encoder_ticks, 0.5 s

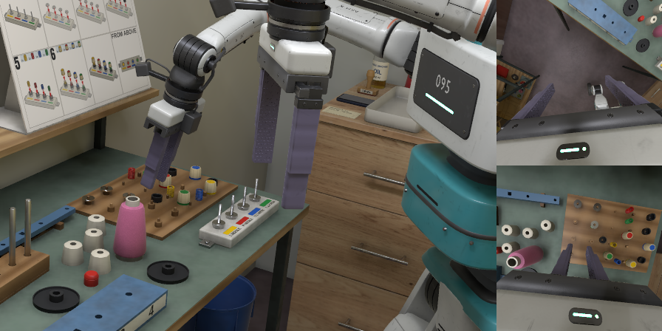R joints 105 43 -116 92 -94 74 -92, 552 -292 94, 19 -16 -97, -63 -78 0, 34. L joints 135 39 -120 76 -58 100 -150, 496 290 342, 0 0 -100, 0 -100 0, 128. Torso joints 342. Camera 775 1157 696, -25 -90 -36, -97 23 11
3246,2541,730,3094,979,2888,996,34,3588,2492,684,2908,1390,3186,344,128,342

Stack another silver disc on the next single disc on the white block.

3166,2433,733,2747,998,2814,786,37,3587,2492,684,2907,1391,3186,343,128,341
